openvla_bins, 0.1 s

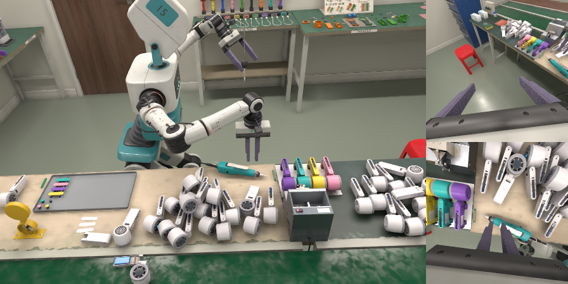R 160 63 1348, 6 79 61, -100 5 4, 22. L 176 -390 1642, 64 76 10, -54 54 -65, 128. Base. Camera 1752, -6 -79 -61

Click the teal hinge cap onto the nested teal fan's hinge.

128 128 128 128 128 128 43 128 128 128 128 128 128 255 109 128 128
